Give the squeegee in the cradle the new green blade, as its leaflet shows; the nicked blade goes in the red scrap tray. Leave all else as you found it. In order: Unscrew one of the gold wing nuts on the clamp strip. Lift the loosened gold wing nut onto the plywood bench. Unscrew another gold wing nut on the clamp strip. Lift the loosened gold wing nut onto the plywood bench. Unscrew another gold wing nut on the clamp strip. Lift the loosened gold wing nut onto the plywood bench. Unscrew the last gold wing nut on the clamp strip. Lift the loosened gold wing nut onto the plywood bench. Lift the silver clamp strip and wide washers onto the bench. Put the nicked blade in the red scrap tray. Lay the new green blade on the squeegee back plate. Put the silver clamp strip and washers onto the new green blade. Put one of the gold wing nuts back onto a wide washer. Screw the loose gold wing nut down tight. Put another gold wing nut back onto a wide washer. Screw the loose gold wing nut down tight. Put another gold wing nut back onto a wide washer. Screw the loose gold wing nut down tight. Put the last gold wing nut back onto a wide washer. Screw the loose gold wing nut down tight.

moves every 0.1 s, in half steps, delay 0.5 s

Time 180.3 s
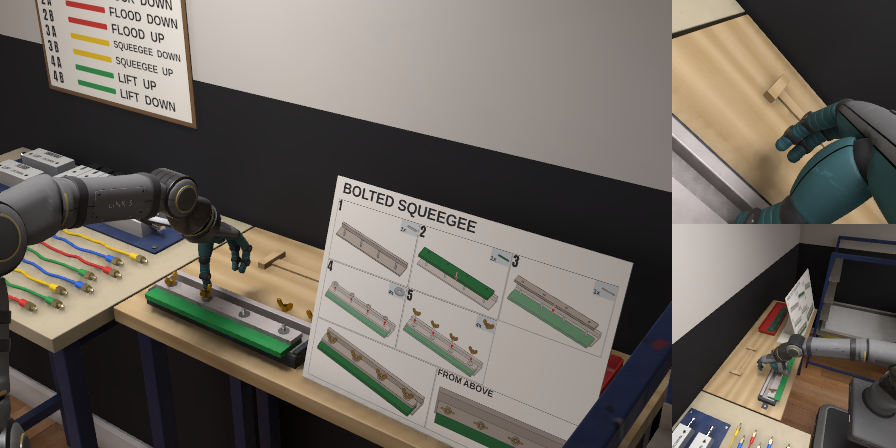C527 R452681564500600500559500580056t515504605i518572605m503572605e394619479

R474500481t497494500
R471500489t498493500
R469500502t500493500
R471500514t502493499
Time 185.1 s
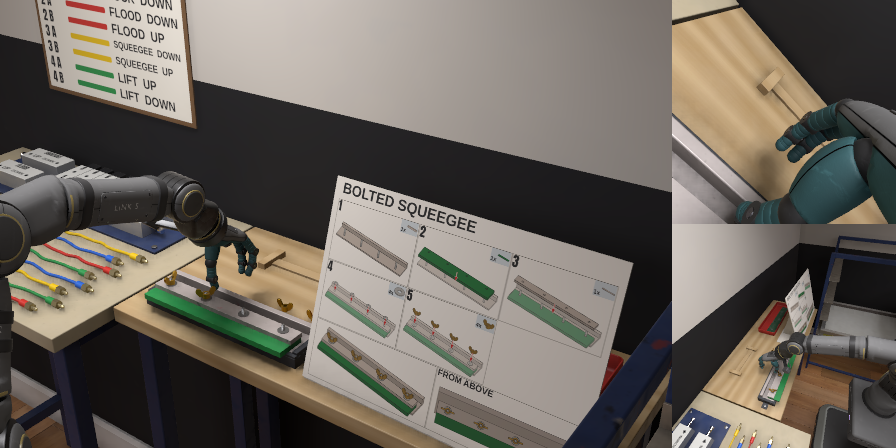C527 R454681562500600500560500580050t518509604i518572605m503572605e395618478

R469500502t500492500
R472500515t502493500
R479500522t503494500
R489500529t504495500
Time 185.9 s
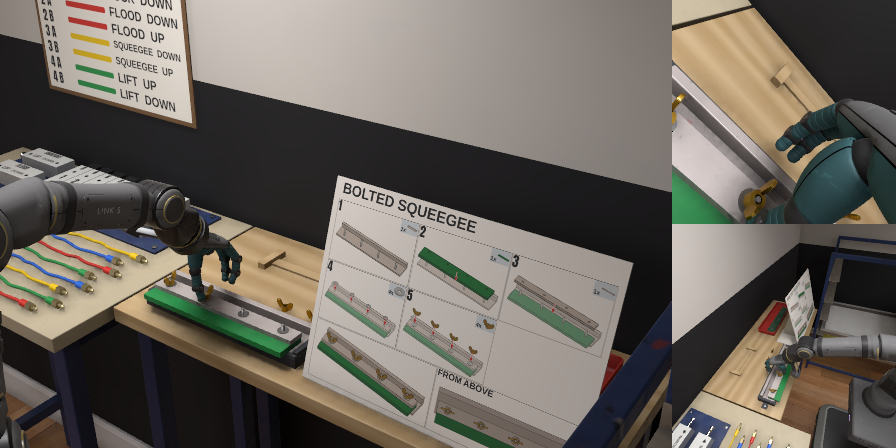C527 R447681557500600500559500581054t508506605i518572605m503572605e393615470

R535498510t505507500
R535500496t501508500
R532500486t499507500
R525500476t497507500
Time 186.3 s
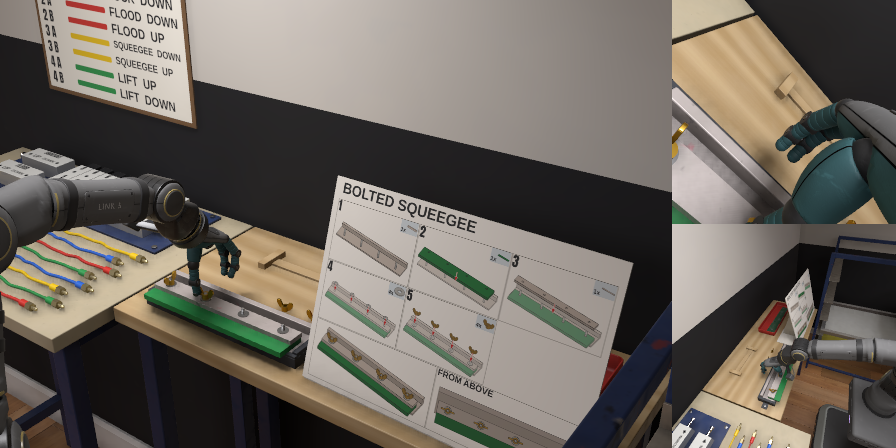C527 R447682563500600499559500581061t512499604i518572605m503572605e393617476

R516500470t495506500
R503500465t494503500
R492500467t493500500
R481500472t494497500
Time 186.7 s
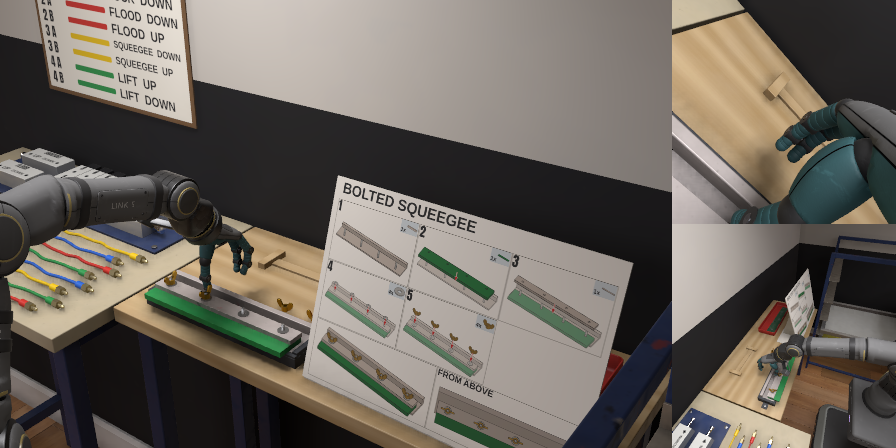C527 R452681564500600500559500580056t518504604i518572605m503572605e395619478

R473500479t495495500
R470500491t498494501e484494484
R469500502t500493501
R472500515t502493501
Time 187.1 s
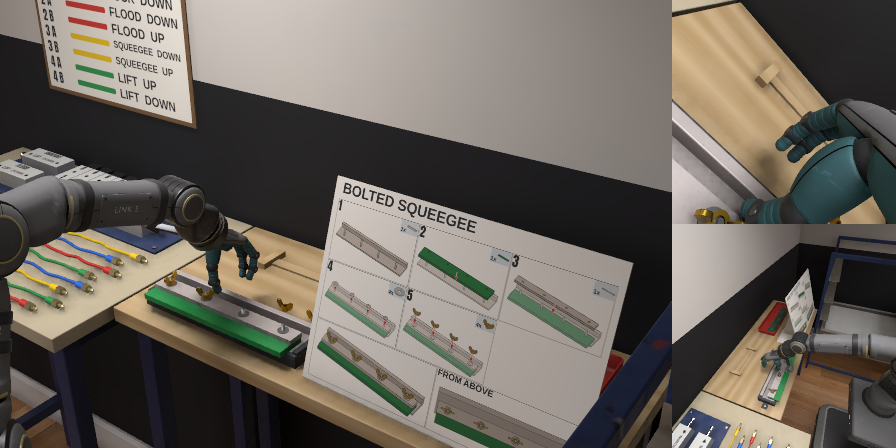C527 R454681558500600500560500580047t514513604i518572605m503572605e396616474

R479500522t503494500
R492500519t504496500
R504500512t506497500
R509500504t506499500
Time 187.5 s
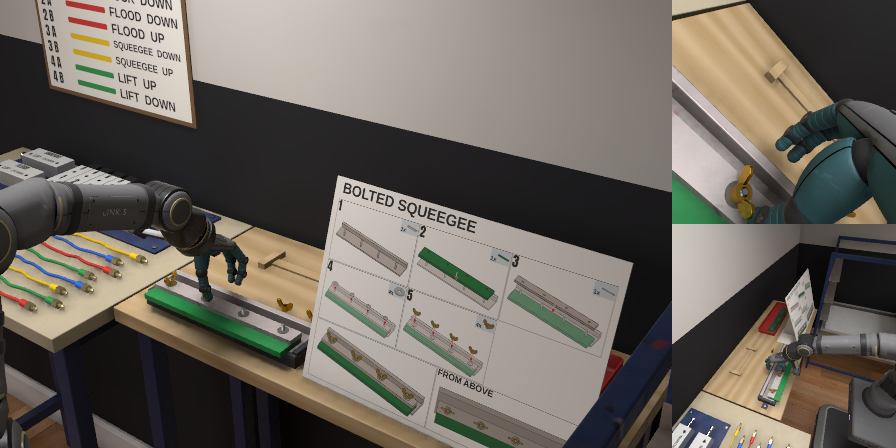C527 R450681556500600500559500580050t509510604i518572605m503572605e394614470

Rt506501500
Rt505503500
Rt505504500
Rt504505500
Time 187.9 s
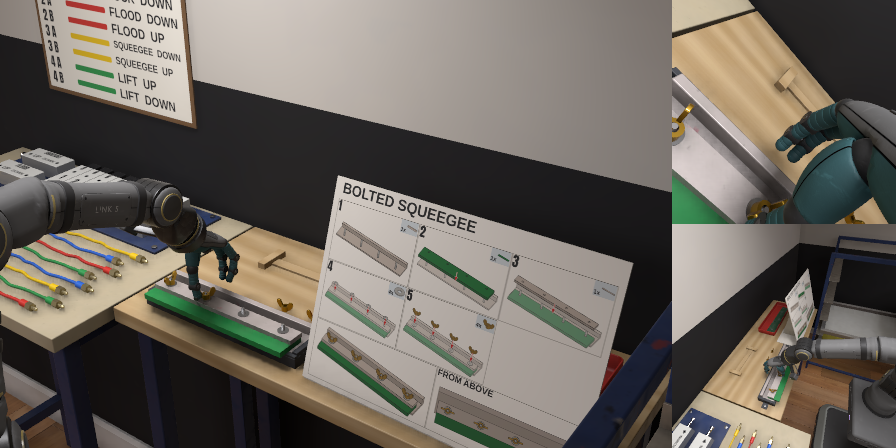C527 R446682559500600500559500581056t508503604i518572605m503572605e392615472

Rt504505500
R501498506t503506500
R500498510
R501498513t502506500
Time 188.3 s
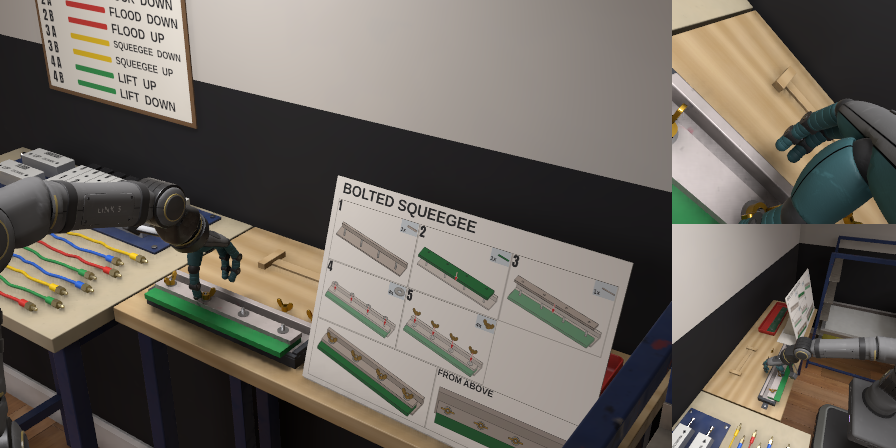C527 R447682559500600500559500581058t512502604i518572605m503572605e393616473

R502500514
R507498515t502506501
R510498514t502507501
R512500511
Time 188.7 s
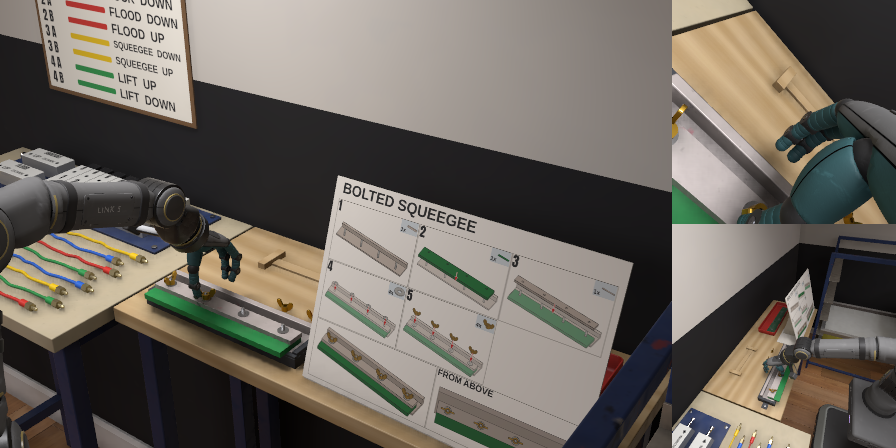C527 R447682560500600500559500581056t514504604i518572605m503572605e393616473

R513500509t501508500
R515500506t499507500
R517498504t498508500
R519498501
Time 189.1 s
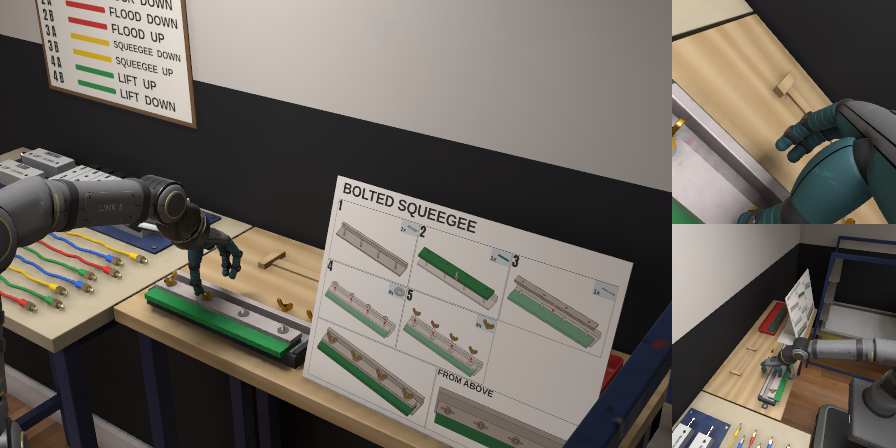C527 R447682562500600500559500581056t514504604i518572605m503572605e393617475

R520500497t497507500
R521500495t496507500
R519500494t494507499
R519500491t493508499
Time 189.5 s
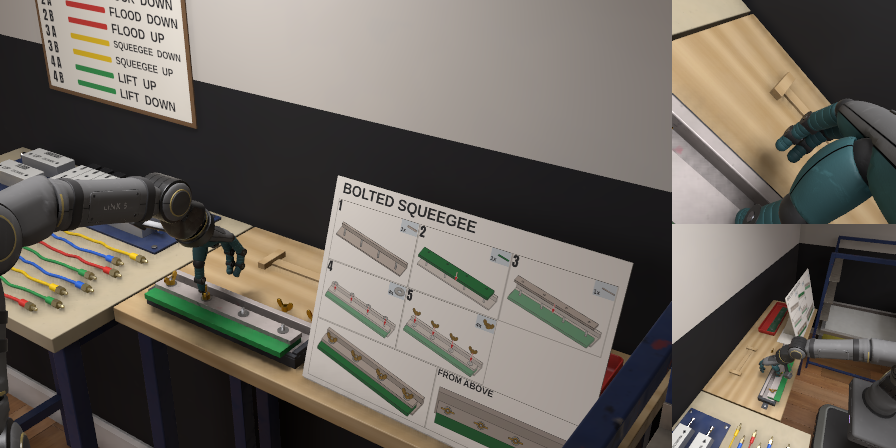C527 R449682563500600500559500581055t516505605i518572605m503572605e393618477

R503500500500500500500t492508499
Rt491507499
Rt490507499
Rt491505500
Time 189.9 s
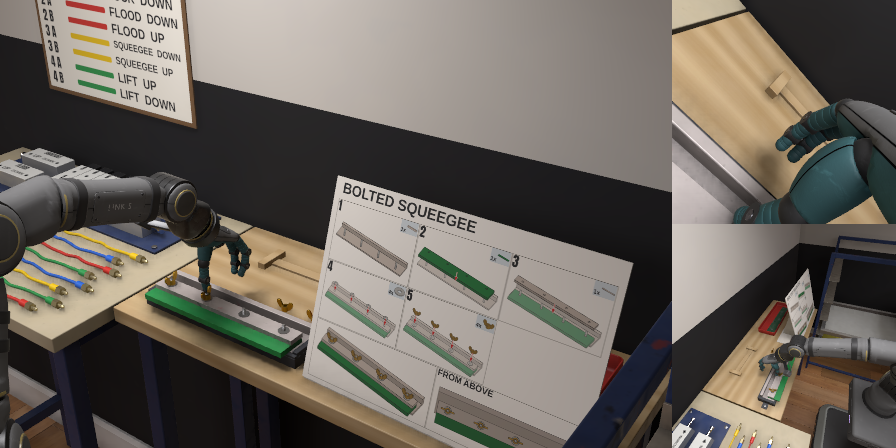C527 R451682563500600500559500580054t518506605i518572605m503572605e394618477

hold
Rt492504500
R507500497t492504499
R501500498
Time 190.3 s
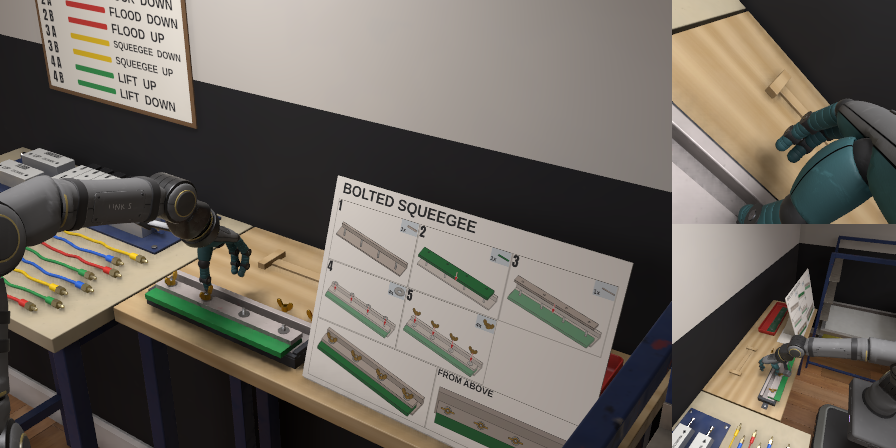C527 R451682563500600500560500580052t515508604i518572605m503572605e394618477

R497500498t492504499
R493498495t492503499
R492492494
R497476493t496500500
R509460494t500504500i500498500m500497500
R541460490t503508500i500492500m500492500
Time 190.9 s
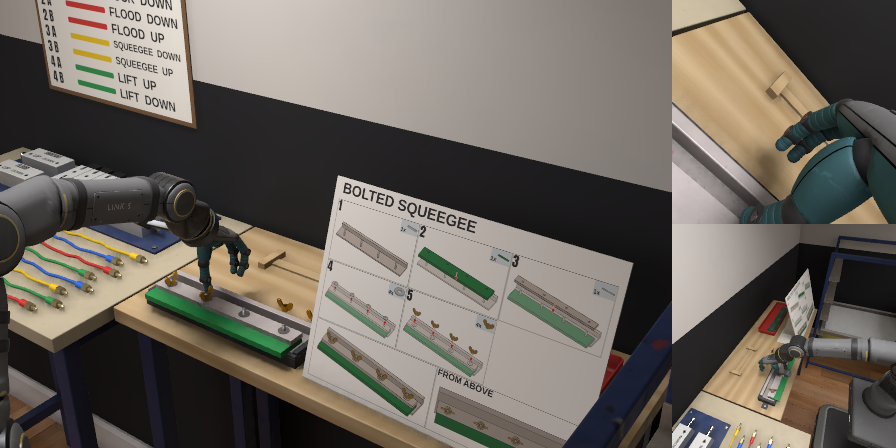C527 R450682563500600500560500580052t513508605i518572605m503572605e394618477

R575472487t504510500i500489500m500488500
R605486484t504504500i500488500m500488500
R616498482t502503500i500494500m500495500
R609518482t501499500i500499500m501500500
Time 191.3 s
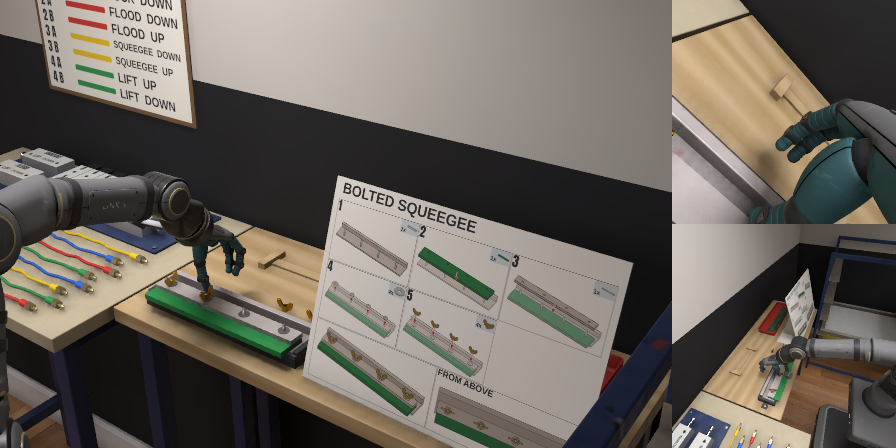C527 R448680563500600500560500580049t508511604i518572605m503572605e393617476

R591538486t501504499i500497499m500500499
R556552491t501500500i500498500m500498500
R525554496t500501500m500499500
R507538497t500504499i500496499m500498500
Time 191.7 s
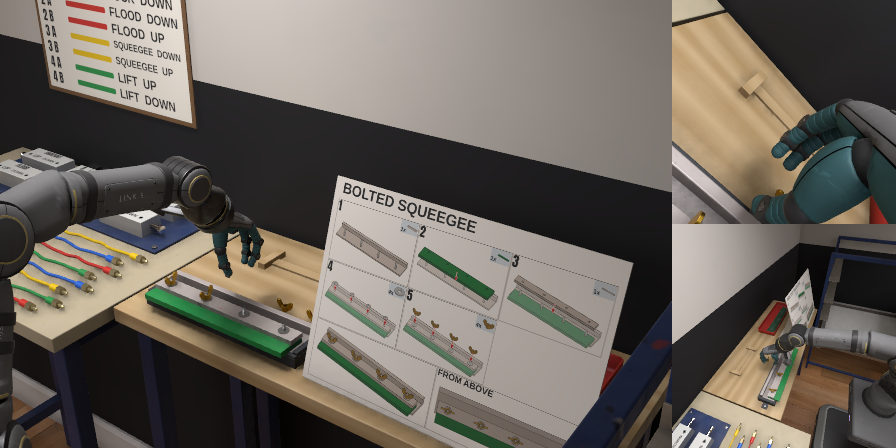C527 R459675561500600500560500580030t512519604i518562606m503561605e398618477

Rt500501500i500499500m500499500
Rt500501500i500498500
Rt500504500i499497500m500499500
Rt500499500i499500500m500500501
